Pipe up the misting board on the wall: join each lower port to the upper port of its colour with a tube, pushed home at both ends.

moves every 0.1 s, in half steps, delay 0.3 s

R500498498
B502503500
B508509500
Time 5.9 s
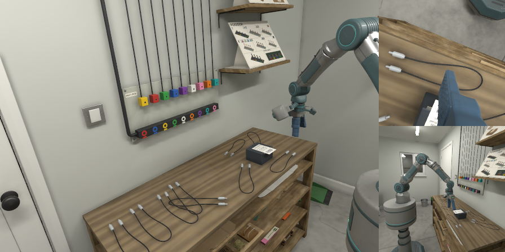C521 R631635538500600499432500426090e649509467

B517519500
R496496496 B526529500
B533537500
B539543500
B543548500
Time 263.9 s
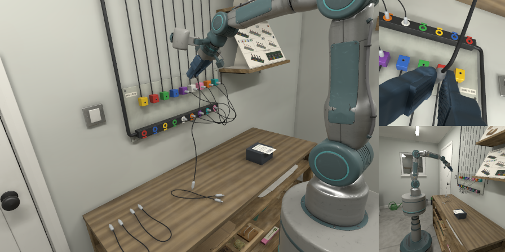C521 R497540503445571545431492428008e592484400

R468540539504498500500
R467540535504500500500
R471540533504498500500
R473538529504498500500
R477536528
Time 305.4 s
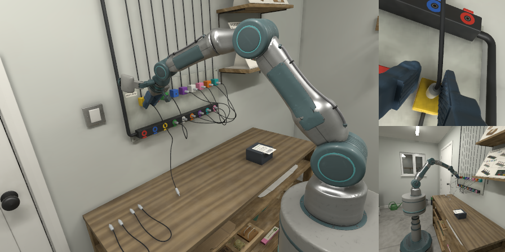C521 R441571516448569550431500428026e550504428

R516478482
R527462469
R540460456500500500526
R553472441
R564500430496502496500
R567528425493502493500
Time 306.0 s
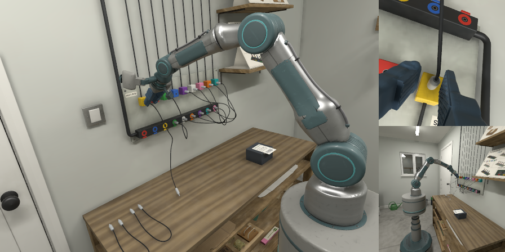C521 R446565511448569550431500428026e555499424

R567548427491502491500
R567556427491502491500
R567556425489502491500
R567554423491500491500
R567556425491500491500
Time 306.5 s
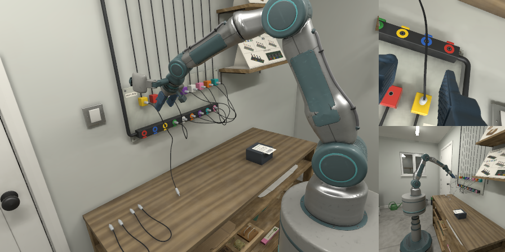C521 R463573493452574548430500429052e568491413

R565560427491500491500
R560566430489500491500
R556574436489500489500
R551584443489500489500
R543592450489500489500
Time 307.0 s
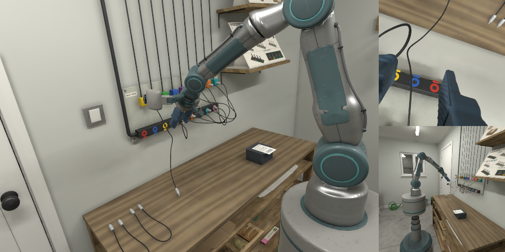C521 R479588474457580542430500429052e576487405

R534600459487500487500
R523604470487502487500
R512610481487504487500
R503610490489504487500
R498596496489502489500
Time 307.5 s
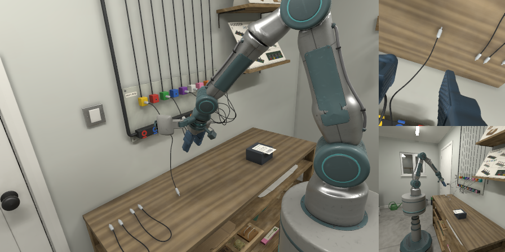C521 R489612463466588534429500429052e570489408

R496572500491502493500
R500542500496502496500
R502518500
hold
hold
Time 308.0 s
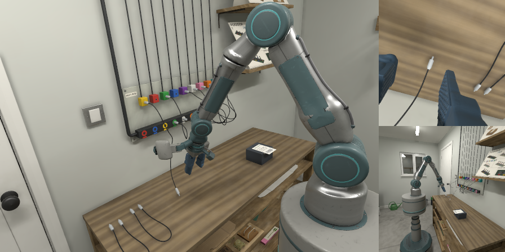C521 R488634462475593527427500431052e554497417

hold
R493512513499500492478
R483528528498500484500
R470548545494502476500
R465558554489502473500
R461562558481500474500
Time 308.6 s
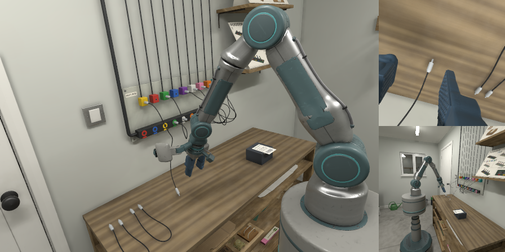C521 R487636464478594527427502431048e549501420

R461562558476500478500
R461560556471500487500
R461560554469498493500
R461556552468496499500
R462552546468494505500
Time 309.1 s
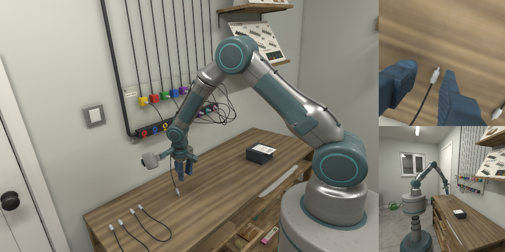C521 R477652478499599512428508431030e532521436

R471538535473496509500
R482524524483496508500
R491508511492498505500
hold
R502498498500500502500
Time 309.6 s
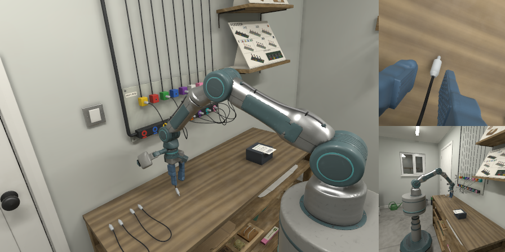C521 R468665489499599485430489429030e527543451

hold
R502498500
hold
R502502498
R502516496
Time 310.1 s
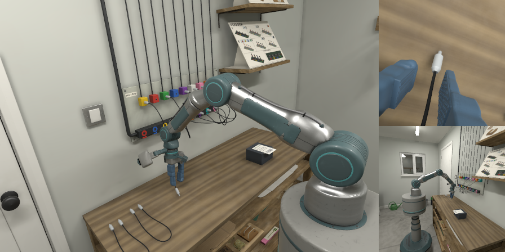C521 R467666490498599483431486429030e527544452

R499532494502502502500
R497542494
R499540494
R499530494502500502500
R500516496
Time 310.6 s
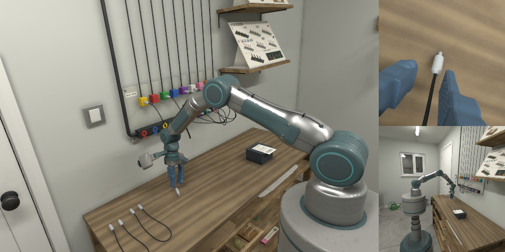C521 R466671489497599484431486429030e526547453

hold
R502500500
R502498500500500500470
hold
hold
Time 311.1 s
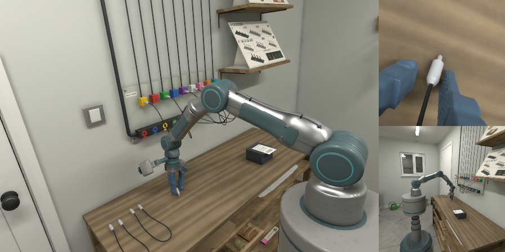C521 R466677489496599485431487429030e524550453

hold
hold
hold
hold
R502488500
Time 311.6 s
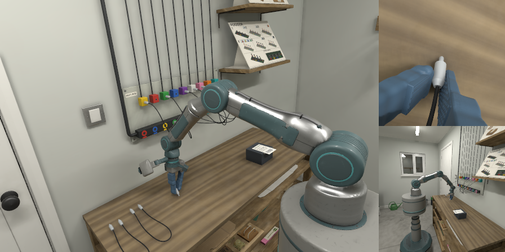C521 R466677489496599485431487429011e524550453

R500474502
R498464504
R496462504
R498472502
hold
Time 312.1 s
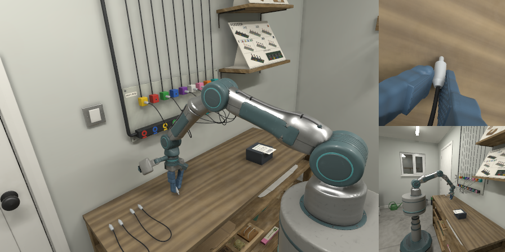C521 R466673489496599485431487429011e525548452

hold
R502496500
hold
R513486493504502504500
R528474481509504505500
R549456469517508510500
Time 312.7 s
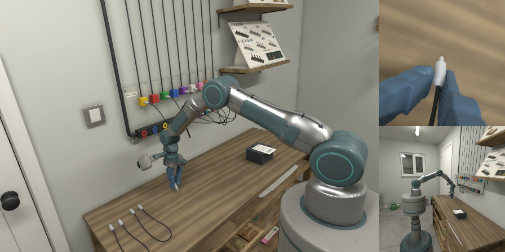C521 R465670490496599485431487429011e526546452

R565444462521512514500
R572436457526512518500
R572434457528510519500
R567438461528510521500
R559442468528510521500
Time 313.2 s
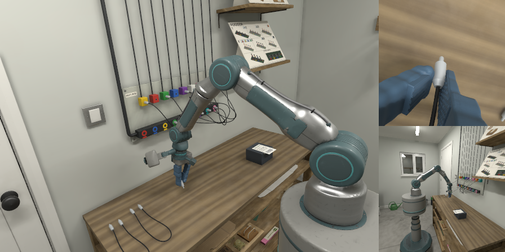C521 R477659483485599501427489433011e536523443

R548448479528508521500
R539452488528508523500
R530456499529508525500
R525458508529508525500
R516460517527508526500
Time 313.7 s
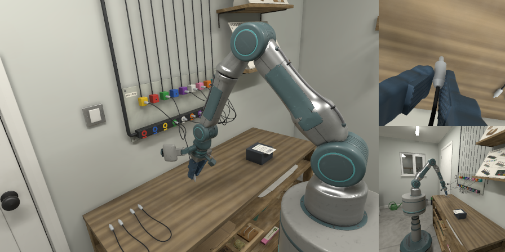C521 R491645476466590527424491436011e550504429

R508460523527508526500
R499464532529508525500
R490466541529508525500
R481470550527508528500
R475474555527508528500
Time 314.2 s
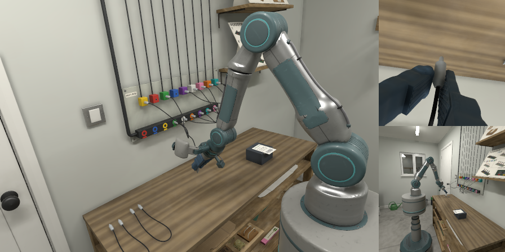C521 R494635480450572549422488439011e554501427

R472476561529508527500
R468478563529508527500
R466478562527506528500
R465478558527506528500
R467476553529504527500
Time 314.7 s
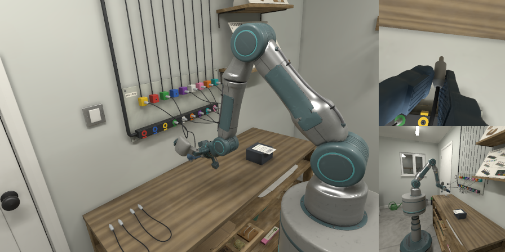C521 R487629495440545567421483441011e546509435

R471476549529504529500
R474474545527504530500
R476474543527504530500
R476470541529504527500
R476468541529502527500
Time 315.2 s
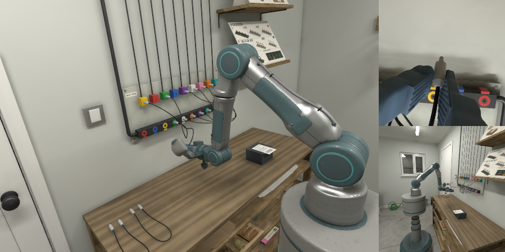C521 R478624509436513576424478439011e537523445

R476464539527502528500
R475462537527502530500
R477458530527502530500
R480458526527502528500
R484456522529500527500
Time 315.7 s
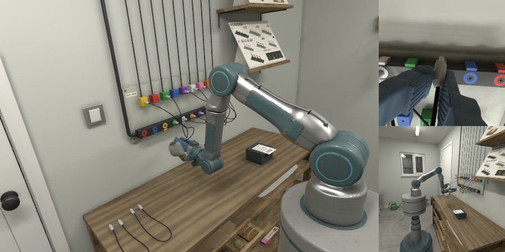C521 R471616519439479576428475435011e531538452

R488456517529500527500
R491462511524500524500
R495470507518500516500
R500482502509500509500
R502490500
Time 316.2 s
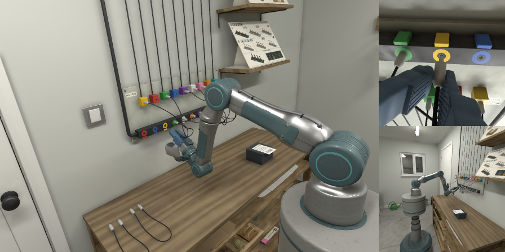C521 R467606525448448568434474430011e527551457

hold
hold
hold
hold
R502498498
hold
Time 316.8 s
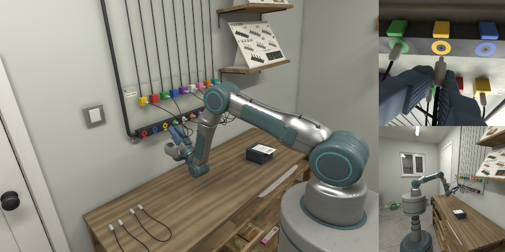C521 R466604525450444566435474429011e527553457

R500498498
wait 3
R499488506
R494480517
R488478523
R484484524498500498500
R482490522
R484494520
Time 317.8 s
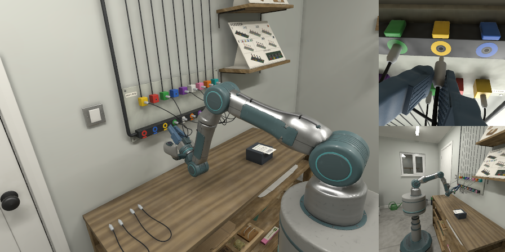C521 R465602528450444566435474429011e527552458

R487498513
R491498509
hold
R495498507500498500500
hold
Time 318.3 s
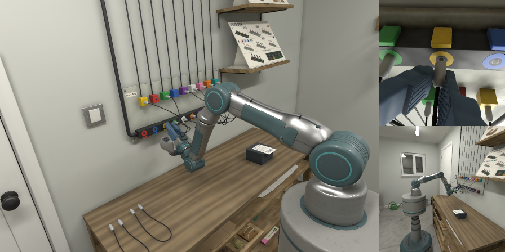C521 R461601532450444566435474429011e527554458

R496498504
hold
hold
R495496507498504498500
R491494511
R486492517
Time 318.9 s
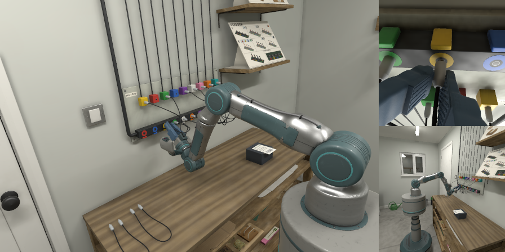C521 R461601533450444566435474428011e527554459

R480490524500500500500
R480486526
R479484528
R477484530
R480486526
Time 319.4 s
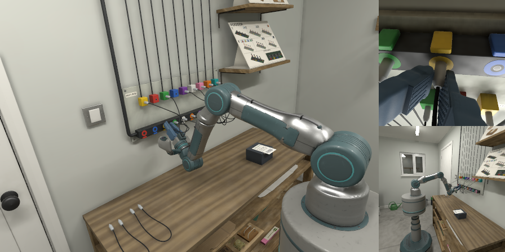C521 R460601534451446568433474431011e527555458

R491492513
R500496502
R502498500
hold
hold
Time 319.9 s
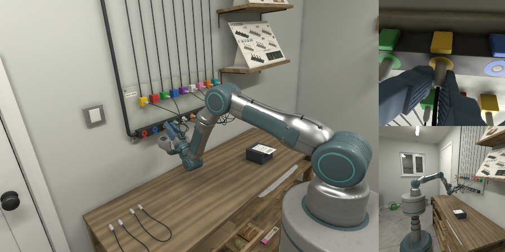C521 R460601534451446568433474431011e527554458

R500496502500500502515
hold
hold
hold
R506498497
R509500491
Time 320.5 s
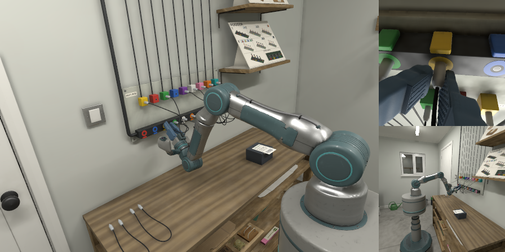C521 R459601534451445568433474431026e527554458

R512510483500500498500
R521528468495500494500
R528548455491500491495
R533558443487498487500
R534560432483498486500
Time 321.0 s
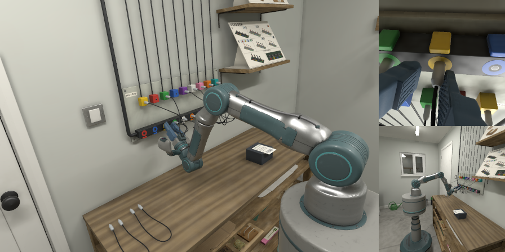C521 R461602532451446568433474431026e526554457

R530554415478496482500
R526546399476494478500
R526538393474492476500
R526538391474492476500
R526538391474492478500
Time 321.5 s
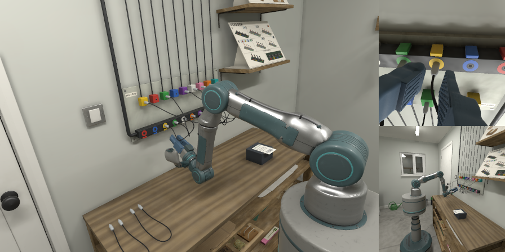C521 R468617515443464573431473433021e524547451

R524540391476492478500
R522540391474492476500
R518542392471492475500
R508544399471492475500
R493548410471492473500
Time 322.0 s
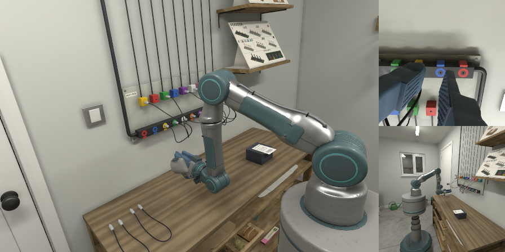C521 R475628487433493574430473434021e521536436

R477548424469490473500
R462546439469490473500
R448548457469490473500
R433550470469490473500
R418548486469490475500
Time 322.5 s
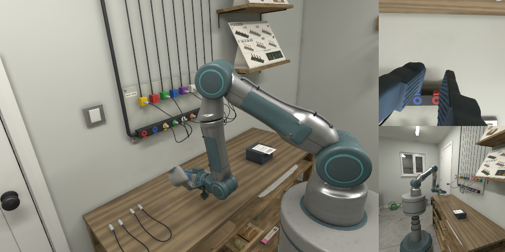C521 R474640464430527567428473436021e520527420

R407548497469490475500
R402546507469490475500
R399542514471490475500
R399542518474492476500
R407538517474492478500
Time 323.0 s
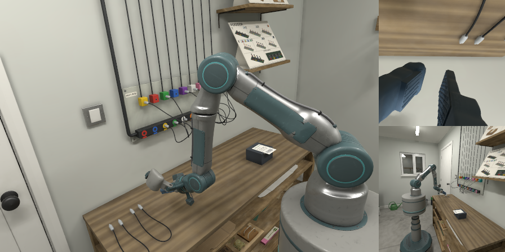C521 R453653460436558551427473438021e520525419

R429530511478494484500
R452518507485494489500
R478506502
R494498503
hold
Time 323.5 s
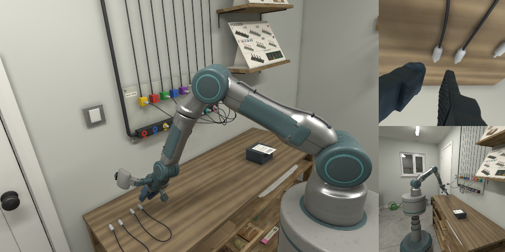C521 R430663463446578533425474439021e515535423

R502498502
R500502504502502502500
R499514508509504507500
R495528515515504513500
R490544519524506518500
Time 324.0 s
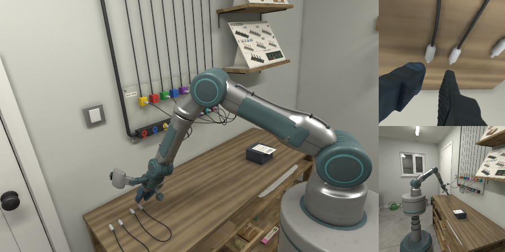C521 R428664463447579531426474438021e515536424

R488548521524508520500
R493542513517506514500
R499526508
R502514504
R502508502
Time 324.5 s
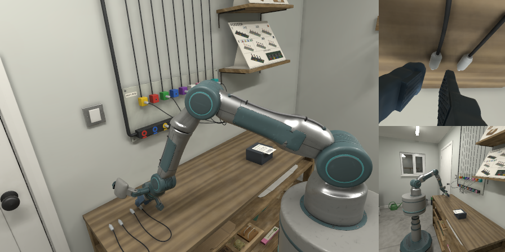C521 R426674467440566545426474438021e508549423

hold
R502508500498500500479
hold
hold
R502508500
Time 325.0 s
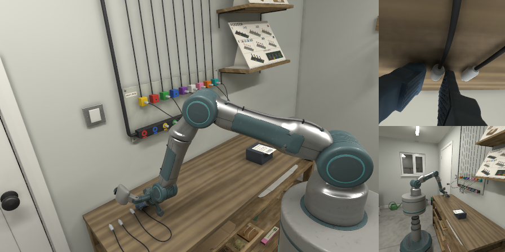C521 R425676468439564547426475438020e507551423

hold
hold
R500500500
R500494500
R502484500
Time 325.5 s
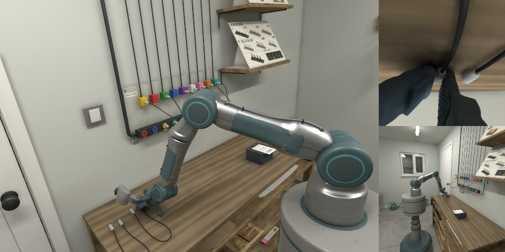C521 R426677468439564546426474438009e507551424

R504472500
R508460497
R509450493
R509442491
R509448491
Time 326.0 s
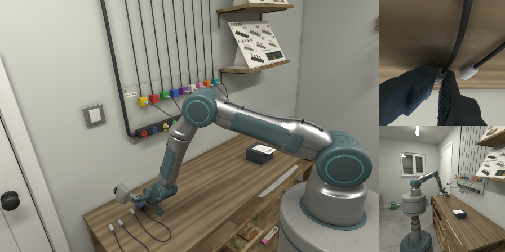C521 R425674468439564546426474438009e509547423

R508462495
R504480498
R502490500
hold
hold
